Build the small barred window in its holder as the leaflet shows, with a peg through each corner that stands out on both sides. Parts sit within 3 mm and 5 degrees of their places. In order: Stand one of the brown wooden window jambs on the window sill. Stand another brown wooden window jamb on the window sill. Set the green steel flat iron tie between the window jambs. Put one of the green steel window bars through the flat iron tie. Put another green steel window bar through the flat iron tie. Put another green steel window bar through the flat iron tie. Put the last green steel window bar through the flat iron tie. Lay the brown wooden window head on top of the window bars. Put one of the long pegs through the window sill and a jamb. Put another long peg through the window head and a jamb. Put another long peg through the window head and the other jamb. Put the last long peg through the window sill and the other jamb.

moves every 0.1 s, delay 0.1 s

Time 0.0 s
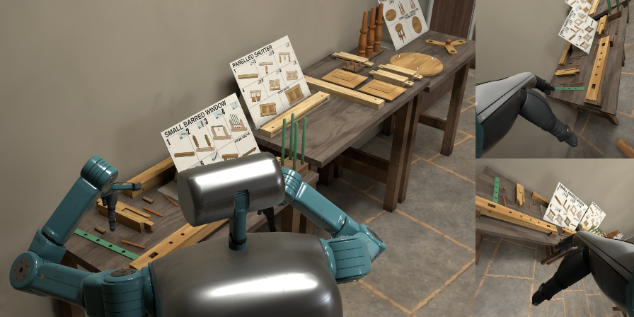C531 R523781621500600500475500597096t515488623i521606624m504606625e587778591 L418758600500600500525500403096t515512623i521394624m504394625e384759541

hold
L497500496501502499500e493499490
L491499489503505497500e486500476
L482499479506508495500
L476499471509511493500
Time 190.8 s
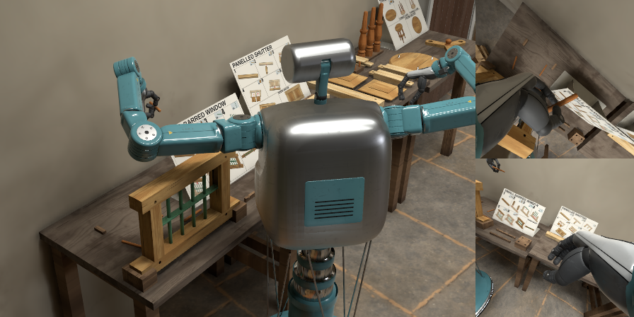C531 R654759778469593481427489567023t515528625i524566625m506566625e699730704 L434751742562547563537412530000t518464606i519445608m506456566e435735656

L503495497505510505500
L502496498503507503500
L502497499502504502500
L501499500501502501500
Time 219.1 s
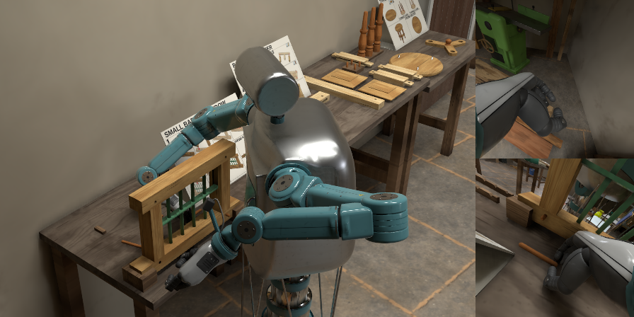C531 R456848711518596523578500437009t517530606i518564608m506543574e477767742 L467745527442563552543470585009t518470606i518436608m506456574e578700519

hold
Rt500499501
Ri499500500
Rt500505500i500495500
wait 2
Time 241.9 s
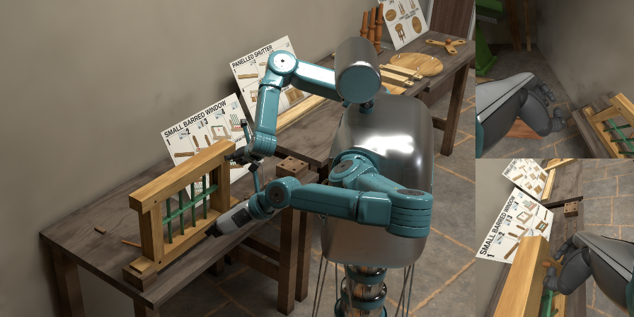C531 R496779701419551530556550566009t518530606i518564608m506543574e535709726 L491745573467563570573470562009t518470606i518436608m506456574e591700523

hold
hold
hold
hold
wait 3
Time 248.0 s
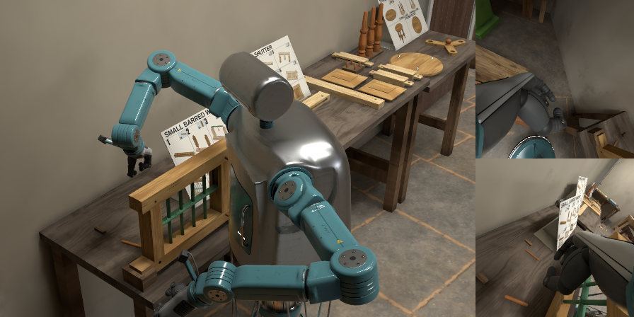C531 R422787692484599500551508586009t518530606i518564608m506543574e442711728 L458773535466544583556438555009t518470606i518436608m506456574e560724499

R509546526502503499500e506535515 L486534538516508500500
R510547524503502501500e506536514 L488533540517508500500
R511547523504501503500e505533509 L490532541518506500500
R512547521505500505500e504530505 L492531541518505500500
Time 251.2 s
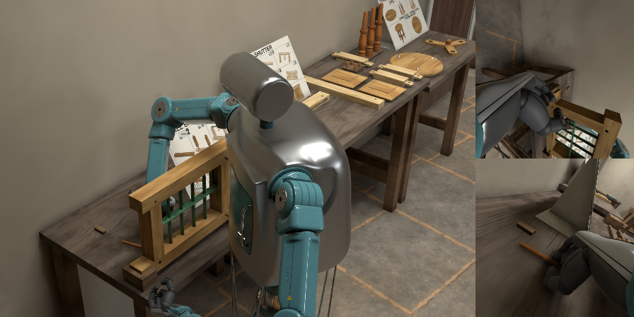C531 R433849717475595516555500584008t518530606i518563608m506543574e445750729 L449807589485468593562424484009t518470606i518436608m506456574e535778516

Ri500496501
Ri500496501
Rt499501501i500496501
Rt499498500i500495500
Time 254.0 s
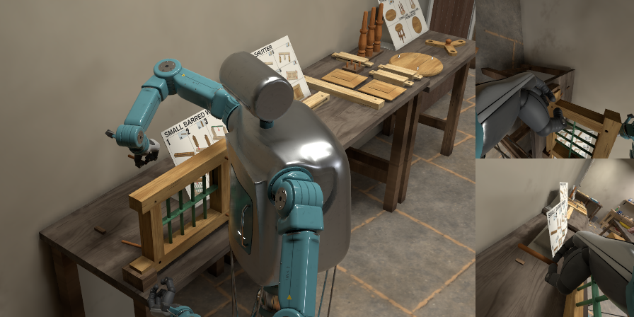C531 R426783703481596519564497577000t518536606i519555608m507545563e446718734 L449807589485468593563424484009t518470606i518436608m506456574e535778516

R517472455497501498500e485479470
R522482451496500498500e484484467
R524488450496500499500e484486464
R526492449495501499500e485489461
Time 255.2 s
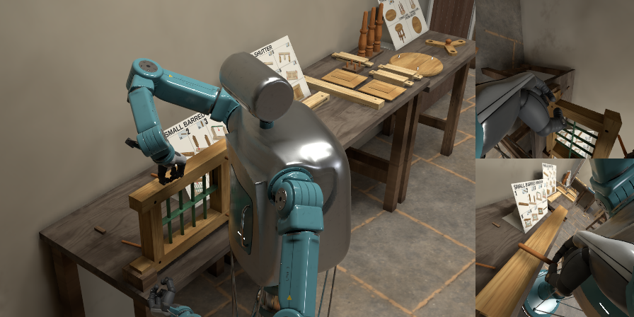C531 R454763643485599504565507576000t518536606i519555608m507545563e433700686 L449807589485468593562424484009t518470606i518436608m506456574e535778516

R517524457505498503500e506513441
R508534471509498505500e507516449
R500536486510498505500
R497529496508498504500
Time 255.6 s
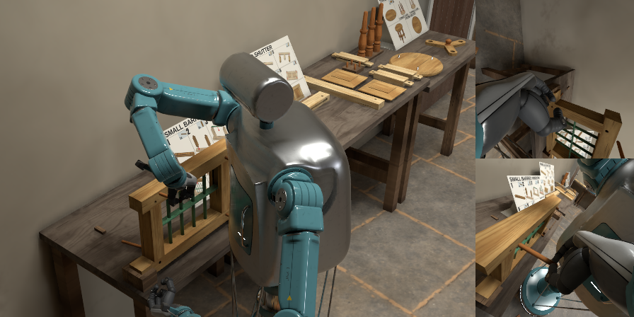C531 R461771627481598511563504577000t518536606i519555608m507545563e436703663 L449808589485468593562424484009t518470606i518436608m506456574e535778516

R497519500505499503500e500518488
R498509500t500506498
Rt500504499i501497499
Rt500503499m500499501
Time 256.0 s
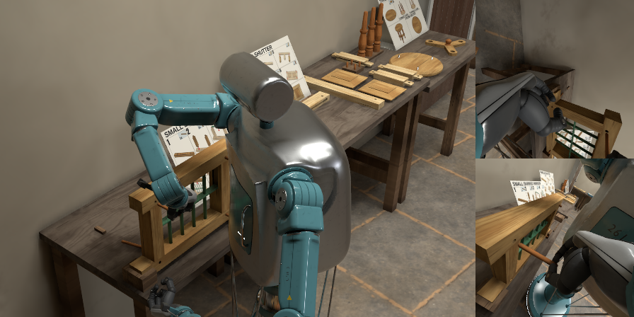C531 R460780626477595519562500579000t518536606i519555608m507545563e436710656 L449808589485468593562424484009t518470606i518436608m506456574e535778516

Rm500499502
Ri500497498
Rm500500502
hold
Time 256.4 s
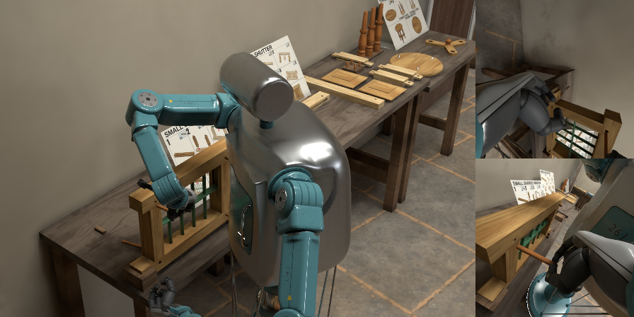C531 R460780626476595518562500579000t518536606i519555608m507544564e436710656 L449807589485468593562424484009t518470606i518436608m506456574e535778516

hold
R500499501501501501500
R499499502501503501500
R498499502501503501500
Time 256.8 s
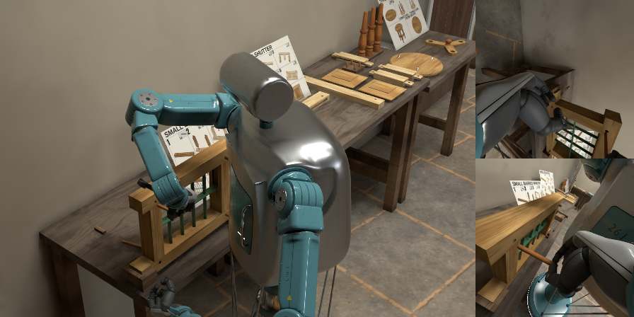C531 R460779626476595519563500578000t518536606i519555608m507544565e436710656 L449807589485468593562424484009t518470606i518436608m506456574e535778516

R498500501501503501500
R499500501
hold
hold
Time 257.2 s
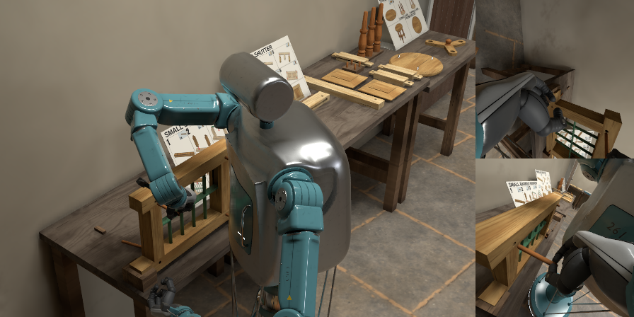C531 R459779627476595521565500576000t518536606i519555608m507544565e436710657 L449807589485468593562424484009t518470606i518436608m506456574e535778516

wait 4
R500499499
R499499498
R499499499
hold
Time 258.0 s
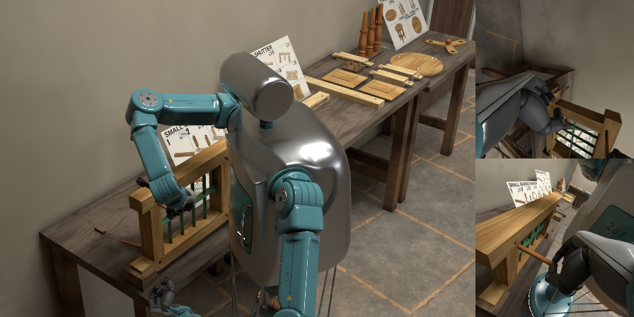C531 R459779626476595521565500576000t518536606i519555608m507544565e436710657 L449807589485468593562424484009t518470606i518436608m506456574e535778516

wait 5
R497500502
R494500505501499501500
R493500507501498501500
R493500507
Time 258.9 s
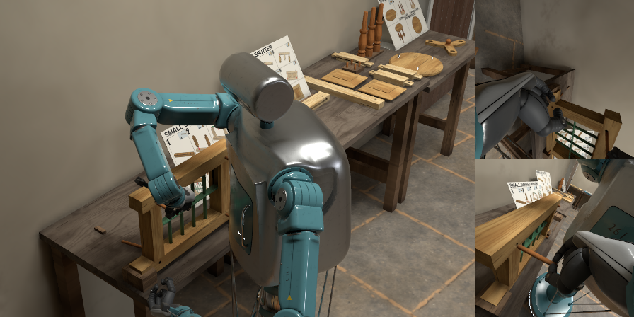C531 R458779627475594521565500576000t518536606i519555608m507544565e436710658 L449807589485468593562424484009t518470606i518436608m506456574e535778516

R493501507501499501500
R492501507502498502500
R491500508505499506500
R489500509507500509500e505494492
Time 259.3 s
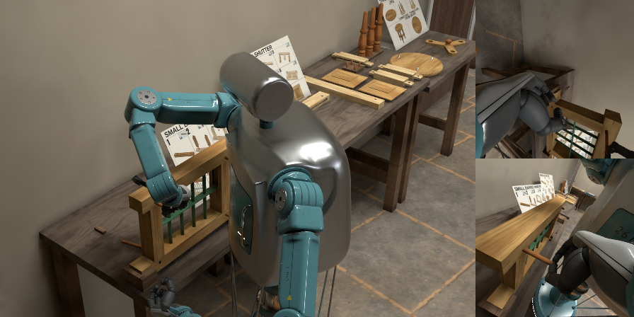C531 R455779630473594522563500578000t518536606i519555608m507544565e435710660 L449807589485468593562424484009t518470606i518436608m506456574e535778516

R488500509509500511500e505495491
R487500510509500512500e503501491
R487501510509500512500e500509495
R488501510510500512500e498515496
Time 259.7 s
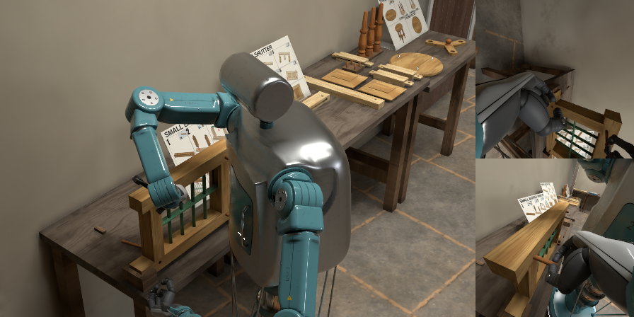C531 R449779635460586532563500578000t518536606i519556608m507544565e437708657 L449807589485468593562424484009t518470606i518436608m506456574e535778516

R489501509509499511500e497517498 L500500500
R491500507507499509500e497514500
R494500505505500506500e498511500
R496500503503500504500
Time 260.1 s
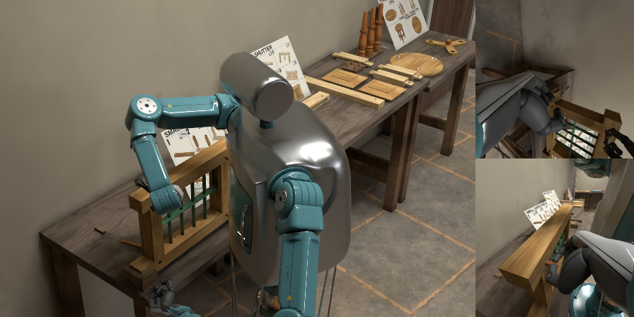C531 R444779639447574542562501578000t518536606i519556608m507544566e436714656 L449807589485468593562424484009t518470606i518436608m506456574e535778516

hold
hold
hold
Rt500502499i500498499
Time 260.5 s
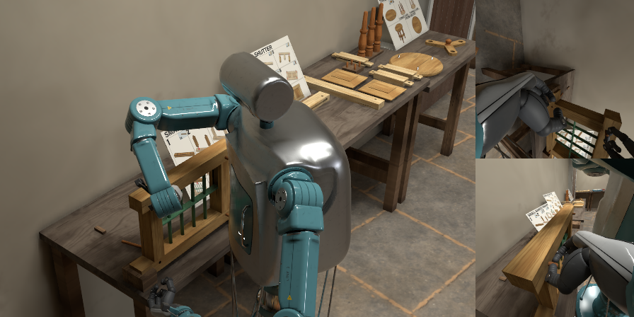C531 R443779640445571544562501578000t518536606i519556608m507544566e435716656 L449807589485468593562424484009t518470606i518436608m506456574e535778516

Rt499500500i500499500
Rt500499500i500501500
Rt500498500i500502500
Rt501497500i500503500
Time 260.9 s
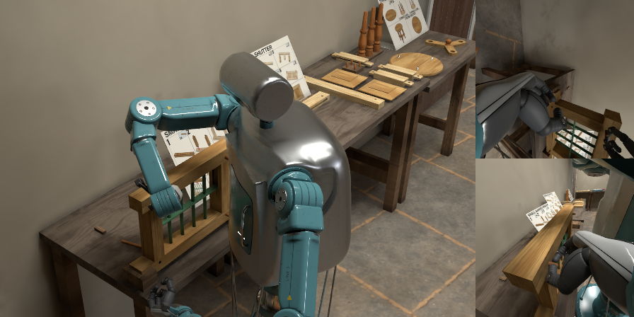C531 R443779640445571543562501578000t518535606i518556609m507544566e435716656 L449807589485468593562424484009t518470606i518436608m506456574e535778516

Rt500496500i499504500
Rt500495501i499507499m500499504
Rt499497500i499505499m500500506
Rm500500506
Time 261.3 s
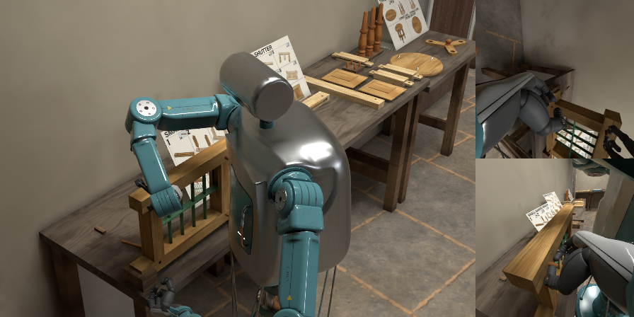C531 R443779640445571543562501578008t518530607i518562608m507544568e435716656 L449807589485468593562424484009t518470606i518436608m506456574e535778516

Rm500500505
R504500497m500500502
R511500491m500500502
R515500488
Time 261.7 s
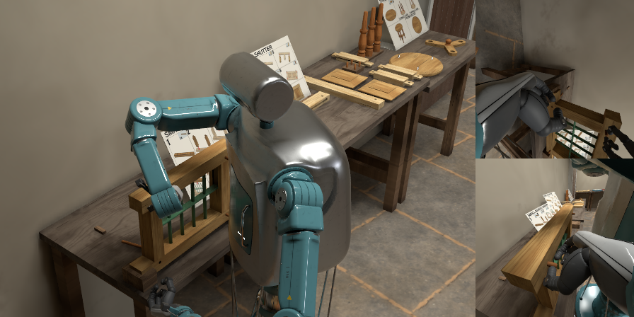C531 R444779639445571543562501578009t517530606i518564608m507544573e436716655 L449807589485468593562424484009t518470606i518436608m506456574e535778516

R514500489
R510500492
hold
hold
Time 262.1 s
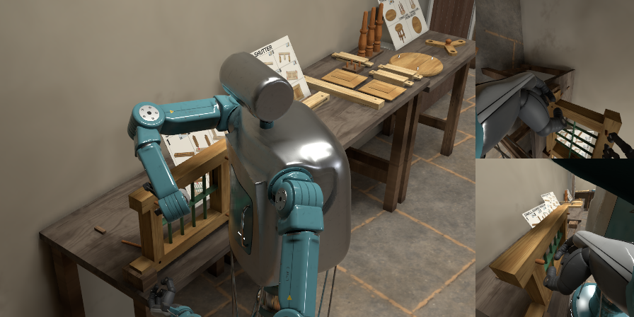C531 R449779635445571543562501578009t517530606i518564608m507544574e438717651 L449807589485468593562424484009t518470606i518436608m506456574e535778516

hold
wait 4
R500502508
R500504516e492506514
R498504517
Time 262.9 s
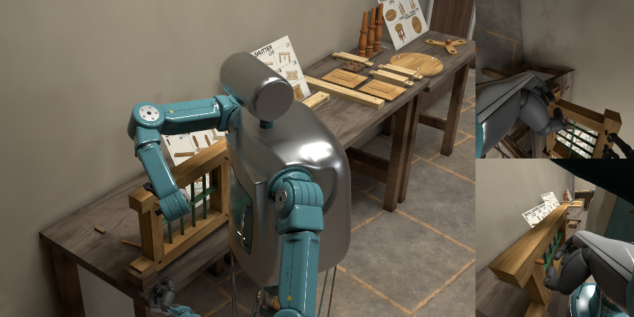C531 R449779636445571543562501578009t517530606i518564608m507544574e437717651 L449807589485468593562424484009t518470606i518436608m506456574e535778516

R495502512
R496500506
R500500501
R507500494
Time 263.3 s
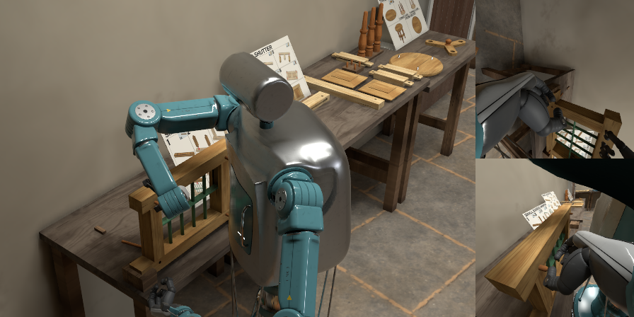C531 R448780641445571543562501578009t517530606i518564608m507544574e435719656 L449807589485468593562424484009t518470606i518436608m506456574e535778516

R513500489
R514500488
R512500491
R507500495
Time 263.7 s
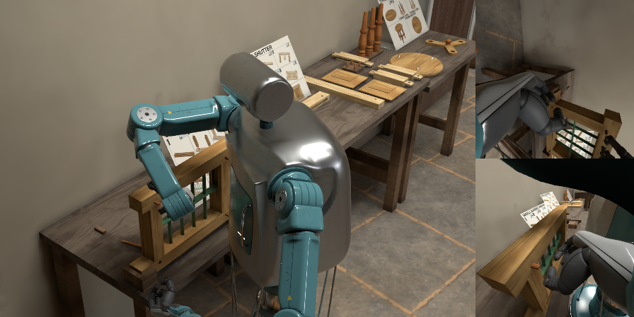C531 R452780638445571544562501578009t517530606i518564608m507544574e437720652 L449807589485468593562424484009t518470606i518436608m506456574e535778516

hold
hold
hold
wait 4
Le506508508
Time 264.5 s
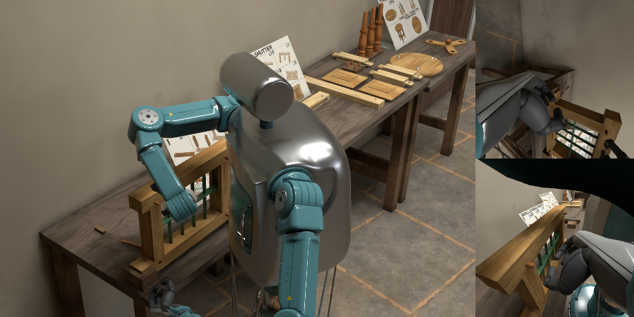C531 R454780636445571543562501578009t517530606i518564608m507544574e437720651 L449807589485468593562424484009t518470606i518436608m506456574e535778516

Le511515515
Le513519519
Le512519521
Le511519523
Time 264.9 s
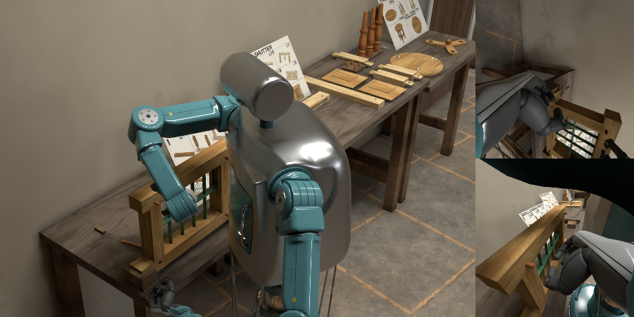C531 R454780636445571543562501578009t517530606i518564608m507544574e437720651 L449807589485468593562424484009t518470606i518436608m506456574e539783521

Le510520526
L500500501e509520529
R498500498499502501500 L501497497499501502500e507515524
R494501495497505501500 L504491487497502505500e506504508
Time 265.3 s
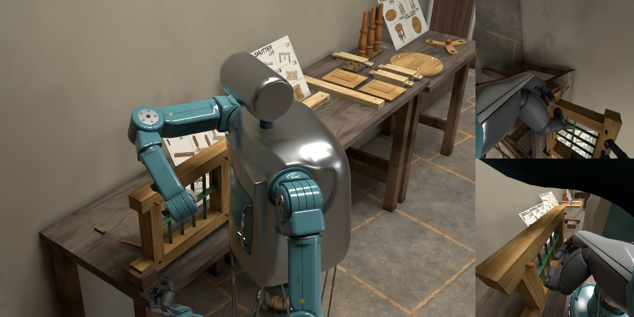C531 R454780636445571543562501578009t517530606i518564608m507544574e437720651 L449807589485468593562424484009t518470606i518436608m506456574e544791531

R488502491495508502500e497504505 L508484476496503508500
R483503486493511503500e496508506 L511477466495504512500
R480503483491514504500e496509506 L513472460493505515500
R478503481490515504500e496509506 L514469457492505515500e509485481
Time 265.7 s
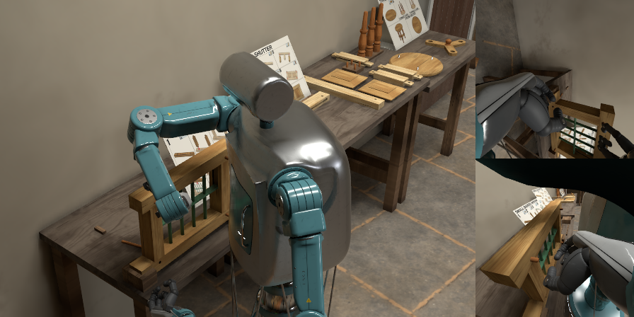C531 R449781633447572545570508571009t517530606i518564608m507544574e436721652 L452802580492472596570430485009t518470606i518436608m506456574e547790530

R477503480490516505500e497510505 L515468456491505514500e509485482
R477504481490516505500e498511503 L516468455490504513500
R476504481490516505500e499510503 L516468455489504512500
R477504481489516505500e499511502 L516468456488503510500
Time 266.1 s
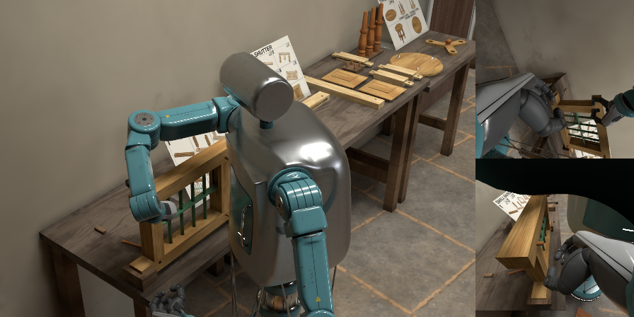C531 R440782625454576546584521550009t517530606i518564608m507544574e435726654 L459789562502485599582443490009t518470606i518436608m506456574e551783522

R477504482489516505500 L516468456486502508500
R477504483490517504500 L517468456485501506500
R478504485491517504500 L517467456485500505500
R479506487491517504500 L517468456485499504500
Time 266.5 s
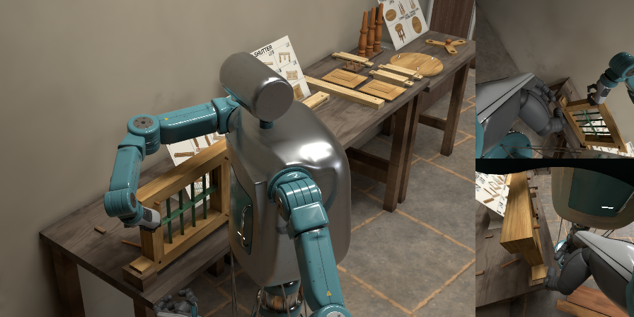C531 R431784617460580545592532525009t517530606i518564608m507544574e435729654 L466776543505506600588452498009t518470606i518436608m506456574e556772512

R479506489491517503500 L517467457485497502500
R479506491491517503500 L517467457485496501500
R480506493491518503500e497500503 L517469459486495500500
R481507496492518502500e497499506 L515473463487496499500
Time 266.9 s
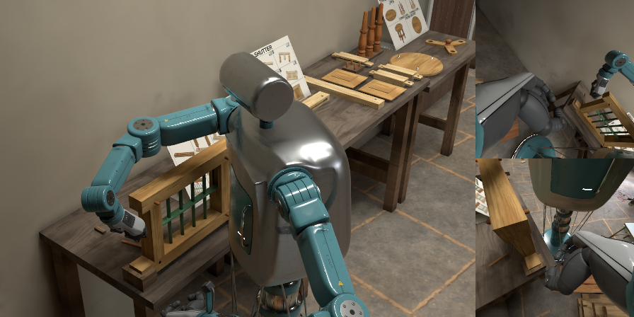C531 R422786612468584544593537497009t517530606i518564608m507544574e435730654 L473764525501528596589457512009t518470606i518436608m506456574e561760506

R481507498492518501500 L512479470490496499500
R482507499492518500500 L508485479493497499500
R483508502493518500500 L504491488496498500500
R484509504493519500500 L501496495498500500500
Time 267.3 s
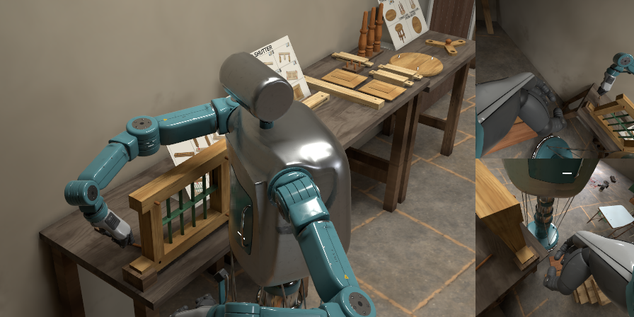C531 R415789611478588542588536469009t517530606i518564608m507544574e434731657 L479755512495542591588459524009t518470606i518436608m506456574e562753504

R485510507493519500500
R486512510493519499500
R488514513494518499500
R489514516494519499500
